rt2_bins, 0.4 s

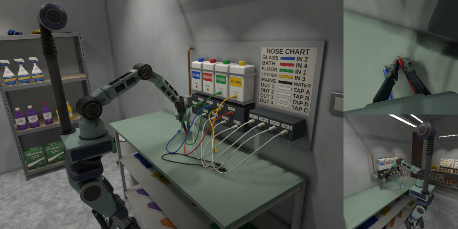R 728 152 31, 39 31 -87, 61 -80 -2, 16. Base. Camera -203 -1215 700, 48 82 -32, 85 -53 -6

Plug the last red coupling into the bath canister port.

0 128 128 119 128 128 128 228 128 128 128
